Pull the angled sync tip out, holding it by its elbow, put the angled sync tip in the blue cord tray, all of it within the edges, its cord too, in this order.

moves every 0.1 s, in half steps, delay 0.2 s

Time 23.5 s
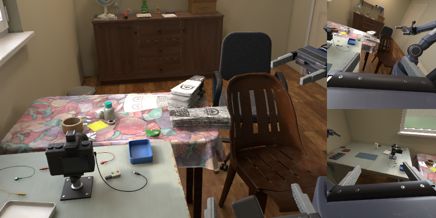C525 R585576464409520463460489591110e657521424 L532579341513515598596474492110e586523284

hold
B505500500
B518500500
R497500500 L497500500 B534500500
B547500500
B553500500
B551500500
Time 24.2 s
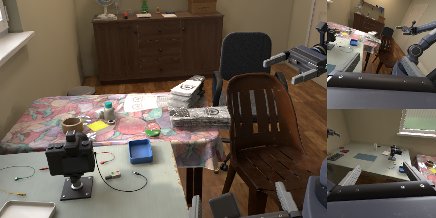C525 R577576465409519463461489591110e651521425 L523579342512515598596474492110e580523285

B543500501
B528500501
hold
hold
hold
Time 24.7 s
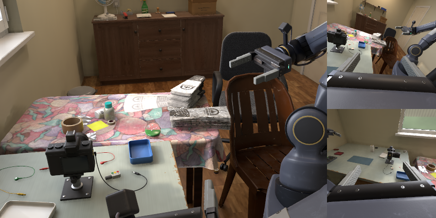C525 R554576468409520463460489591110e628521427 L501580344513515598596474492110e557523288

hold
hold
hold
hold
R477506495493504502490
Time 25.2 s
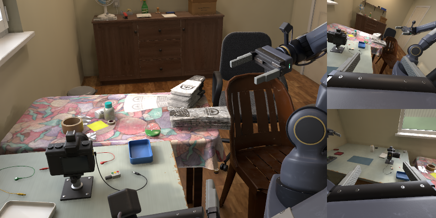C525 R555576468409520463460489591110e627521428 L502579344512515598596474492110e557523288

R447514489486508501480
R420522483482508499500
R406526481479508497474
R397530479480506492500
R394532476484504485490
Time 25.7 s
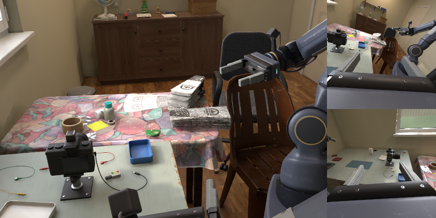C525 R543579465408516465464498593085e624520431 L502579344512515598596474492110e557523288

R396534475489502482500
R394534476492502482490
R391536476496502480500
R393536478501502479490
R394538476503504479500
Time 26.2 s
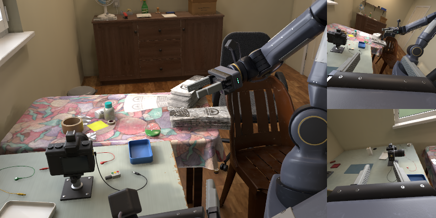C525 R516588459410525465467514593060e611518443 L502579344512515598596474492110e557523288

R396538477508504480490
R397540479510506480500
R396544480510508480490
R399548483512510481500
R400554484515510481492
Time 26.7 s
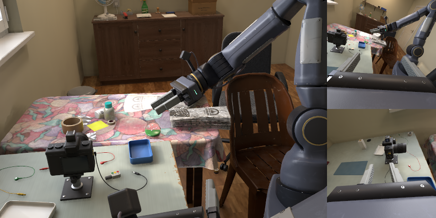C525 R488599453415543469473515595033e591517451 L502579344512515598596474492110e557523288

R403560484516510480500
R409562487516510482500
R419564491516512485500
R433562493515510487500
R452552496511508488500
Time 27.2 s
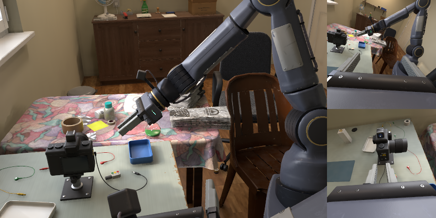C525 R463614449422560482482506598022e566522452 L502579344512515598596474492110e557523288

R469536501508506491500
R485518502
R494504500503502500500
hold
hold
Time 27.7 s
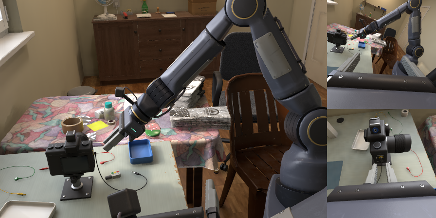C525 R454625448426567491488500599022e550528449 L502579344512515598596474492110e557523288

hold
hold
hold
R504498501
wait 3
R489510498500500500497
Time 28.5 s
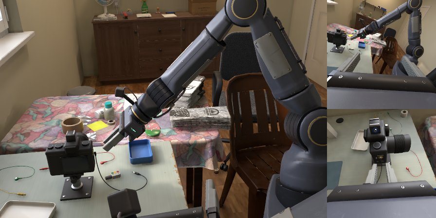C525 R454624448426567491488500599022e550527448 L502579344512515598596474492110e557523288

R477522495500498500500
R470530494
R473526497
R480518498499500501496
R489510498
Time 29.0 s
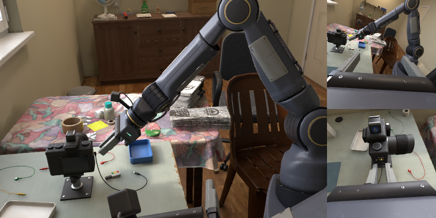C525 R450628448426567491487500599019e545530447 L502579344512515598596474492110e557523288

hold
hold
R501498499
R501498499500500500485
hold
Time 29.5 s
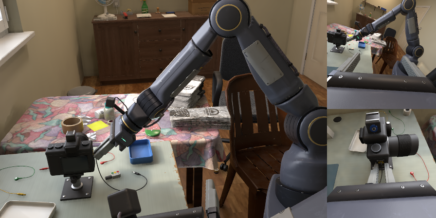C525 R446631447426567490487500599015e541533446 L502579344512515598596474492110e557523288

hold
hold
hold
R506498500
R507498501
R513498501
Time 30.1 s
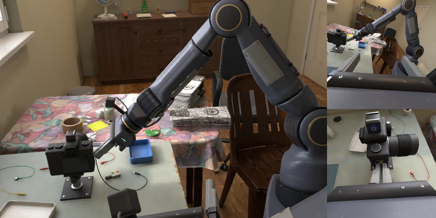C525 R446631447426567490487500599005e541533446 L502579344512515598596474492110e557523288

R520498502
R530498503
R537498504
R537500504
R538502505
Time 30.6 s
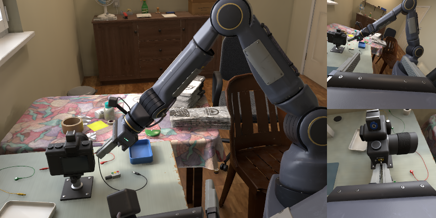C525 R449631447426567490487500599005e542532446 L502579344512515598596474492110e557523288

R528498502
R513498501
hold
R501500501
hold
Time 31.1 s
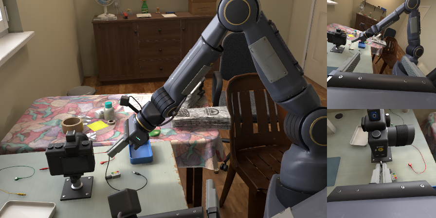C525 R456631448426567490487500599005e545529445 L502579344512515598596474492110e557523288

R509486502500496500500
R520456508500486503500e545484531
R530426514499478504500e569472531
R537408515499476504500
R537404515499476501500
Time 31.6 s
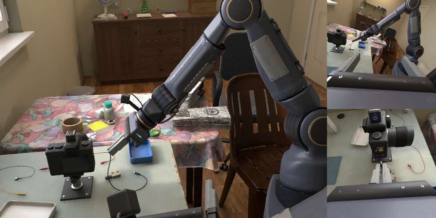C525 R457628449426566488483500599005e549528448 L502579344512515598596474492110e557523288

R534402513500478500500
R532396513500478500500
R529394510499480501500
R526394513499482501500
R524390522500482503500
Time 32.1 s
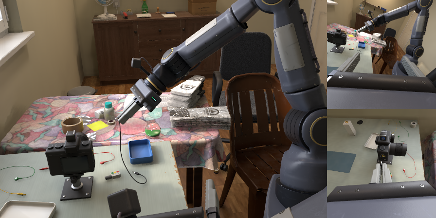C525 R466603453429564472464500593005e569520448 L502579344512515598596474492110e557523288

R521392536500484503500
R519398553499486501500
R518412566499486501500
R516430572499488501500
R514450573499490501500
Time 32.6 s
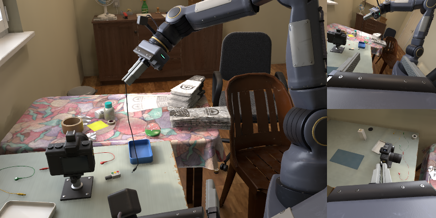C525 R472576461433563462451500587005e579518449 L502579344512515598596474492110e557523288

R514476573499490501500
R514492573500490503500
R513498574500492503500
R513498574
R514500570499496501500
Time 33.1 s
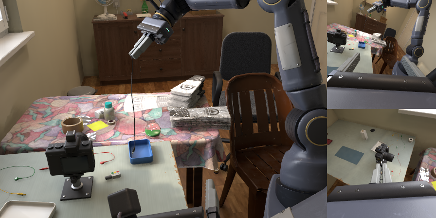C525 R475565480436563455443500582005e570521453 L502579344512515598596474492110e557523288

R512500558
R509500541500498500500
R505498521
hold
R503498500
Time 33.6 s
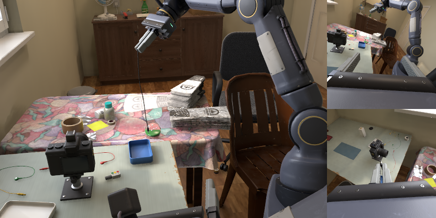C525 R478565496437562453440500580005e561528460 L502579344512515598596474492110e557523288

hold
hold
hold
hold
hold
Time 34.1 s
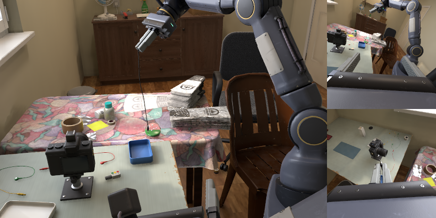C525 R478565497437562453440500580005e561528461 L502579344512515598596474492110e557523288

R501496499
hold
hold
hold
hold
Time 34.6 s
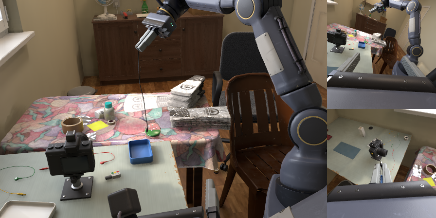C525 R478565497437562453440500580005e561528461 L502579344512515598596474492110e557523288

hold
hold
hold
hold
hold
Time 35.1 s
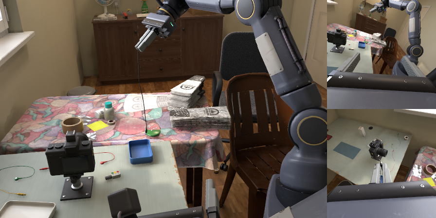C525 R478565497437562453440500580005e561528461 L502579344512515598596474492110e557523288

hold
hold
hold
hold
hold
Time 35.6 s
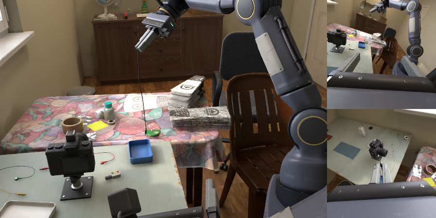C525 R478565497437562453440500580005e561528461 L502579344512515598596474492110e557523288

hold
hold
hold
hold
hold
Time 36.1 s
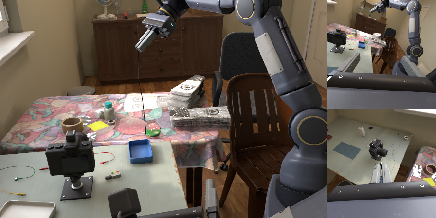C525 R478565497437562453440500580005e561528461 L502579344512515598596474492110e557523288

R501498487499500501500
R498498476
R497496470
R498498476500498500500
R498500482
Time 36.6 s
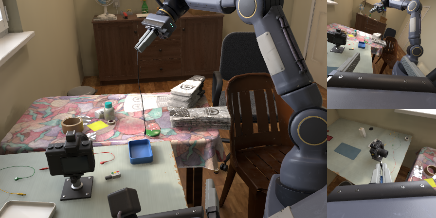C525 R478565495437561452440500580005e562527460 L502579344512515598596474492110e557523288

R499502486
R500504492
R503508497
R504514501
R504518504
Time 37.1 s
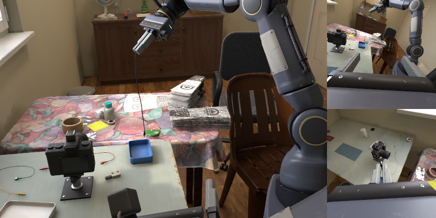C525 R477566491437561452439500579005e563526458 L502579344512515598596474492110e557523288

R506524503
R506530497
R505538488
R503544481501500499500e498496490
R502550477503500497500e495496487
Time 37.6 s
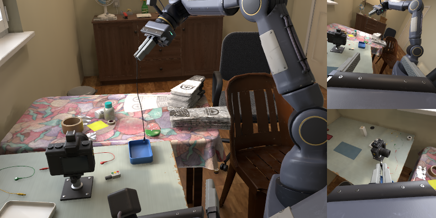C525 R477571491437561452439500579005e563526459 L502579344512515598596474492110e557523288

R499556477503500497500
R495562479503500497500
R492566482503500497500
R488570486504500496500
R486570495504500496500
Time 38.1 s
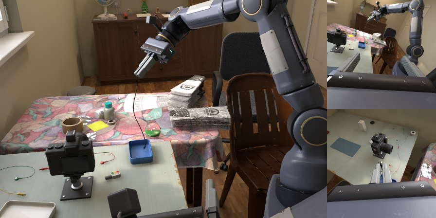C525 R477585486439563453439500579005e562526457 L502579344512515598596474492110e557523288

R482572499504500496500
R480572504
R479566508503502497500
R479562514503502497500
R479556516504500496500
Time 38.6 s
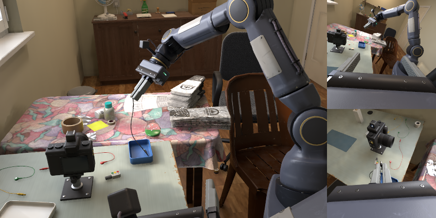C525 R472604485441567454439500579005e554530459 L502579344512515598596474492110e557523288

R480552522
R481546529503500497500
R483544539
R485540549
R488534551501500499500
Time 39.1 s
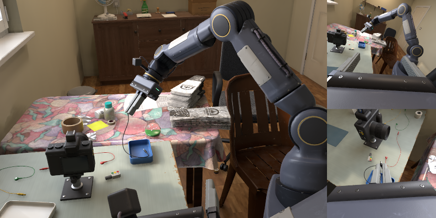C525 R466619490443570456439500579005e544540463 L502579344512515598596474492110e557523288

R492530556
R498526555503502500500
R505524554503502500500
R512520546
R524520541501500499500
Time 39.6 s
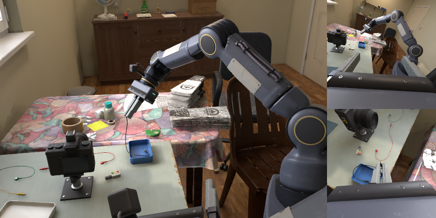C525 R463628503444571457439500579005e538553472 L502579344512515598596474492110e557523288

R535518535e504520517
R551516525
R559516516501500499500
R554512509
R543508504
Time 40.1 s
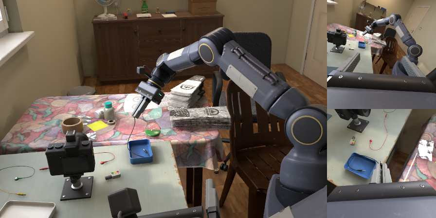C525 R470634514445572458439500579005e539559477 L502579344512515598596474492110e557523288

R524502500
R510500501
R503500500
hold
hold
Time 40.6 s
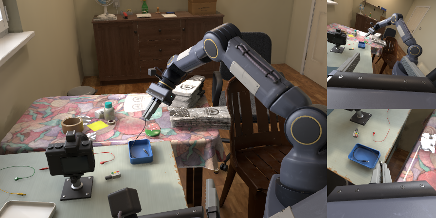C525 R479636515445572458439500579005e542556478 L502579344512515598596474492110e557523288

hold
hold
hold
hold
hold
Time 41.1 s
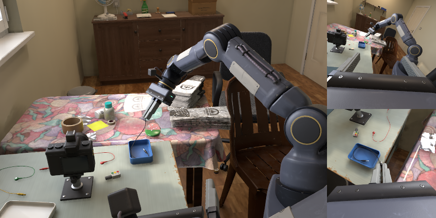C525 R479636515445572458439500579005e542557478 L502579344512515598596474492110e557523288

hold
hold
hold
hold
hold
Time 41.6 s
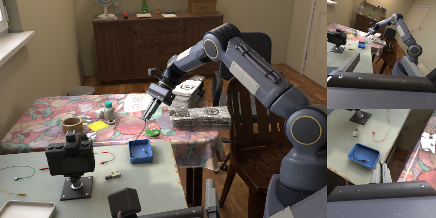C525 R479636515445572458439500579005e542557478 L502579344512515598596474492110e557523288

hold
hold
hold
hold
hold
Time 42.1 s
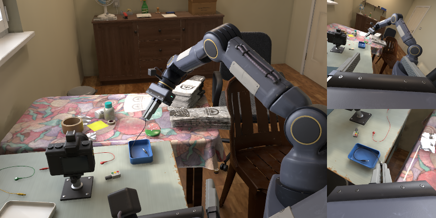C525 R479636515445572458439500579005e542557478 L502579344512515598596474492110e557523288

hold
hold
hold
hold
hold
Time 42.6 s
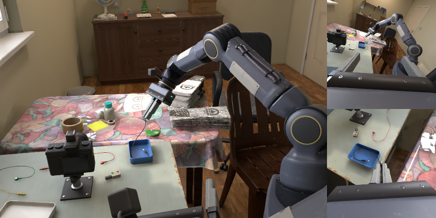C525 R479636515445572458439500579005e542557478 L502579344512515598596474492110e557523288

hold
hold
hold
hold
hold
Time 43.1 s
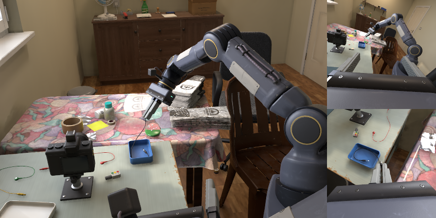C525 R479636515445572458439500579005e542557478 L502579344512515598596474492110e557523288

R524500492
R545502487
R557502482
R552502479501500499500
R544504476
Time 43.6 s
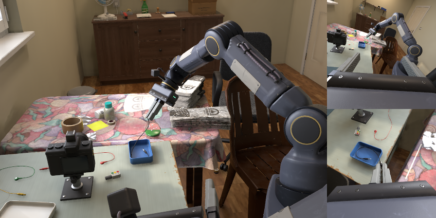C525 R483637514445572458439500580005e544554478 L502579344512515598596474492110e557523288

R537506472
R528508466
R515506463
R498506458
R484510455501500499500
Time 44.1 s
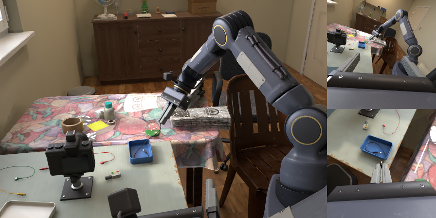C525 R494639508445573459440500580005e549547475 L502579344512515598596474492110e557523288

R471514452e478494477
R463518449501500499500e472500477
R457530449500500497500
R454540452503500497500
R459546456503500497500
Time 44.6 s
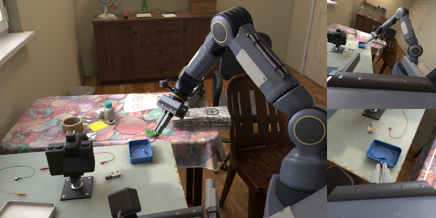C525 R489642496446573459440500580005e546544470 L502579344512515598596474492110e557523288

R464548462
R473540473501500499500
R481530482
R493516490501500499500
R498504496
